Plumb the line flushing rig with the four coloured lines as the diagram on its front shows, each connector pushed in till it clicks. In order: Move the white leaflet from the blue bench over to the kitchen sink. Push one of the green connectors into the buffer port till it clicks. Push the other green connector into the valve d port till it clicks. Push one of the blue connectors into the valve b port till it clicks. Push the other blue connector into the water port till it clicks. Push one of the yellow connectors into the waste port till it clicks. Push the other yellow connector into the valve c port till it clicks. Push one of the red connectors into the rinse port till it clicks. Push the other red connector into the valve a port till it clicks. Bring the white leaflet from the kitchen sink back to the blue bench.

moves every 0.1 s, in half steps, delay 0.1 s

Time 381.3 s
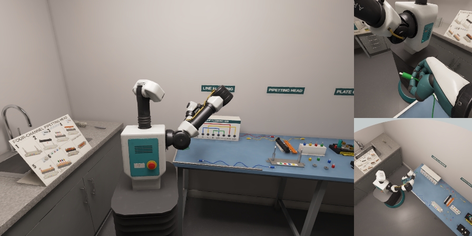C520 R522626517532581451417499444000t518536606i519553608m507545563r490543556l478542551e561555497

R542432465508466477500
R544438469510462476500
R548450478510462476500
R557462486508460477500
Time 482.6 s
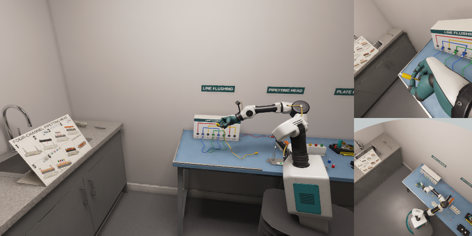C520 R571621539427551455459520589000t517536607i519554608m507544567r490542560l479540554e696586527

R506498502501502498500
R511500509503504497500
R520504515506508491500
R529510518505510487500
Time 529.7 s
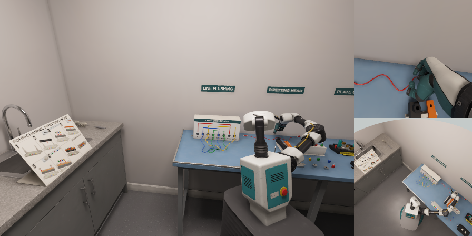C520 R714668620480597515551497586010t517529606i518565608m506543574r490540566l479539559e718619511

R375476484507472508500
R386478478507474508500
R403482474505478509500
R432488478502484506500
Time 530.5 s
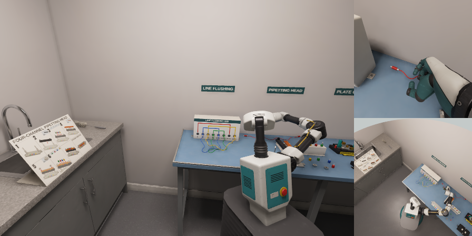C520 R677662614468594514525495597010t517529606i518565608m506543574r490540566l479539559e716614509

hold
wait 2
R499496498
R502496499
hold
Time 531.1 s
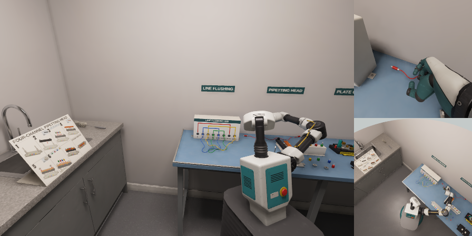C520 R677662614467594513524495597010t517529606i518565608m506543574r490540566l479539559e716614509

hold
hold
B499499506
B497497520
B493494537
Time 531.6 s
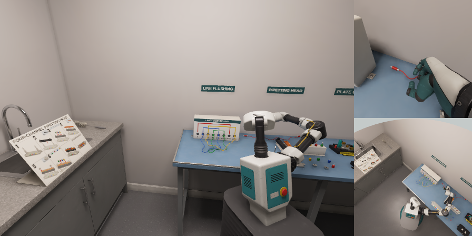C520 R677662614467594513524495597010t517529606i518565608m506543574r490540566l479539559e716614510

B491492550
B491491552
B493493540
B496496522
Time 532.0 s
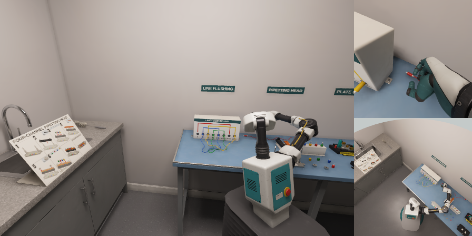C520 R658662619466594509511495599010t517529606i518565608m506543574r490540566l479539559e710614520

hold
hold
hold
R499496496
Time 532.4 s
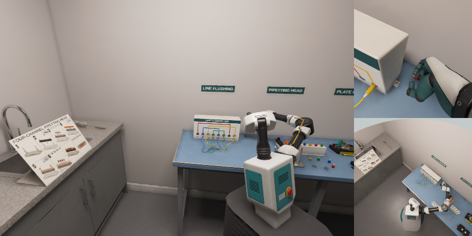C520 R652662620466594508508495600010t517529606i518565608m506543574r490540566l479539559e707613523

hold
hold
R502498498
R504500501500502502500
R513508508499506504500
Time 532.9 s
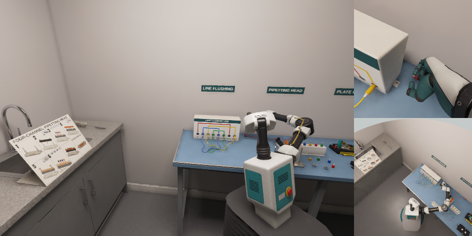C520 R652662620466594508508495600010t517529606i518565608m506543574r490540566l479539559e708614523

R524518515499510506500
R538530523499514508500
R546536528498518512500
R550540525498518512500
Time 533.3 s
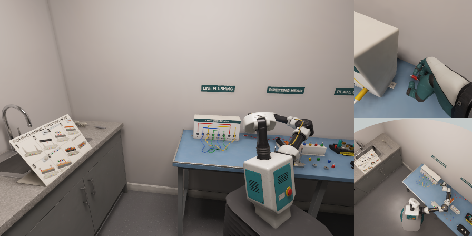C520 R657666624462592509514496599010t517529606i518565608m506543574r490540566l479539559e709617524

R548536522497516508500
R536526513499514506500
R521514505
R510504499500504502500
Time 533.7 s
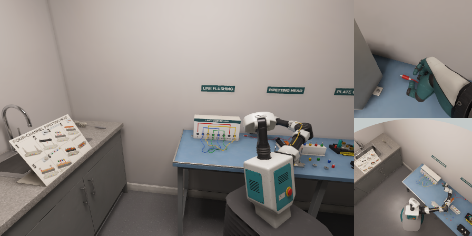C520 R666674629457589512526500597010t517529606i518565608m506543574r490540566l479539559e710624525

R504498497
hold
R499496496
hold
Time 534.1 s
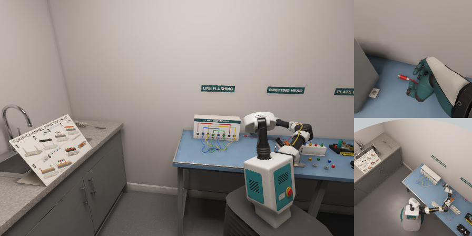C520 R667676630456589513528500596010t517529606i518565608m506543574r490540566l479539559e711625526

hold
hold
R499496494
hold
hold
R499496494
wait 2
R496504501
R493514505
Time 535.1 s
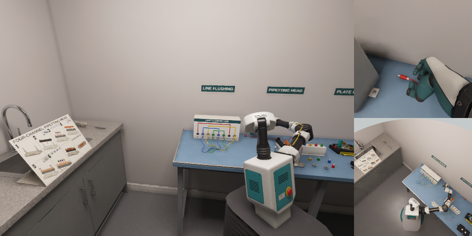C520 R667676630456589513528500596010t517529606i518565608m506543574r490540566l479539559e711625525

R487528510500496498500
R486534512
R487534510502496500500
R493528505
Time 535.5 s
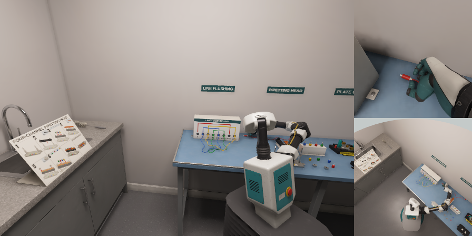C520 R665682633457589511526500597010t517529606i518565608m506543574r490540566l479539559e707623529

R496518499
R497508496500500500500
hold
R499498494
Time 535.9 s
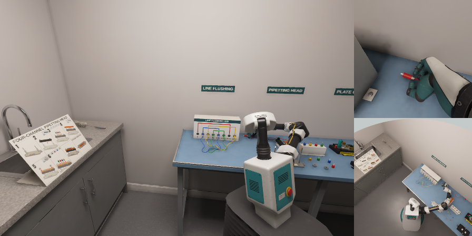C520 R664686633456589511525500597010t517529606i518565608m506543574r490540566l479539559e705624531

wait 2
R499500496
Rt500505500i500495500
hold
R499500494
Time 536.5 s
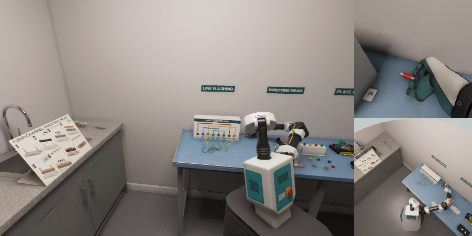C520 R664687634456589511525500597005t518532606i518562608m506543574r490540566l479539559e705624531

Ri501495500
hold
Rt499501500i500495500
Rt499502500i500495500
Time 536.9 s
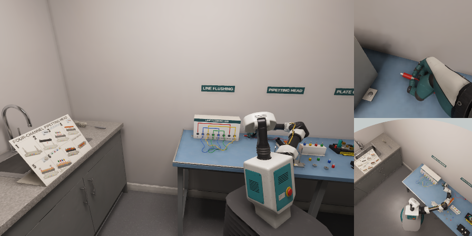C520 R664687634456589511525500597001t518535606i519558608m506543574r490540566l479539559e705624531

hold
Rt500500499i500499499
Rt500502498i501498498m500500498r500501498l500501498
Rt500505498i501495498m500500497r500500497l501500497
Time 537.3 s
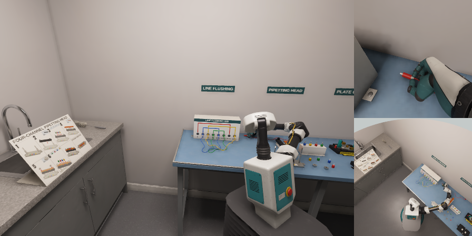C520 R664687634456589511525500597000t518535605i519555607m506543574r490540565l479539559e705624531

Rm500500497l501500497
Rm500500497r500500497l501500497
Rt500504499m500500497r499500497
Rm500500497l500500498
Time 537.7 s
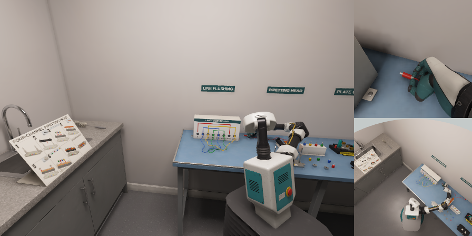C520 R664687633456589511525500597000t518537605i519553607m506543570r490540561l479539555e705624531

Ri501496498m500500497r500500497l500500498
R499492492
R499482490498498500500m500500497r500501497l500501498
R496464488498498502500m500500497
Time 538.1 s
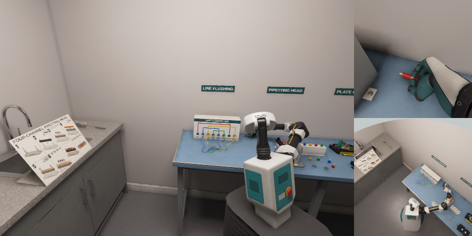C520 R664686633456589511524501597000t518537606i520553607m506543566r490540558l479540553e706624530

R496446488499500504500t500502499i500498499m500501498l500501499
R496428486501500506500m500501500r500501501l500501501
R500412486501500508500m500501502
R506396485501504510500m500500503r500501502l500500502
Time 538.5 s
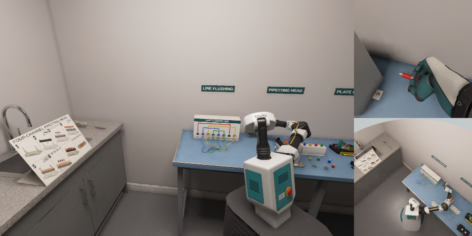C520 R664672631453587510524501597000t518536606i519554607m506544565r490541558l478541553e708622527

R514386486502508514500
R520378487503510518500
R526380484503512522500
R530380482504514526500
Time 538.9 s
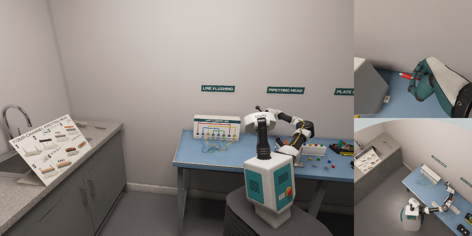C520 R667651630445582515530503595000t518536606i519554607m506544567r490542560l478541554e710619523

R529382480504514528500
R529382478506514531500
R529382476507512533500
R529384474509512535500
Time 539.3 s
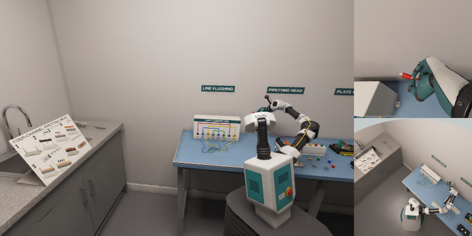C520 R673627627431568524538507592000t518536606i519554607m506544567r490542560l478541554e713617518

R527382474511512535500
R526382472513510536500
R526382472515510534500
R526384470517512532500
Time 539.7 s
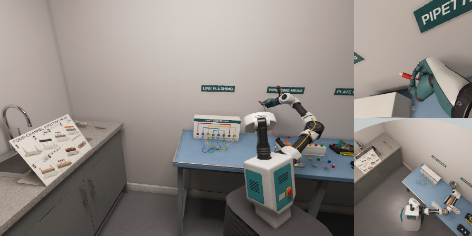C520 R678602622418546534543510590000t518536606i519554607m506544567r490542560l478541554e715616514

R526384470518512530500
R526390470518512528500
R526394470520512525500
R522404473518510524500
